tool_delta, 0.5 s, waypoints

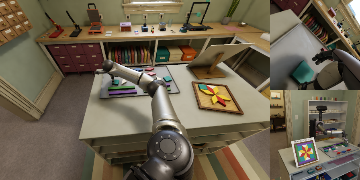R -149 506 582, 0 100 0, 10 0 99, 60, tips 13 3 105, 20 75 105, 5 76 106, -8 34 55. Base. Head -50 47. Camera 554, 0 73 68, 100 0 0

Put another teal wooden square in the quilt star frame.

R500500526500500500488t500506500i500493500m500493500r500500499 B500500500 E501500
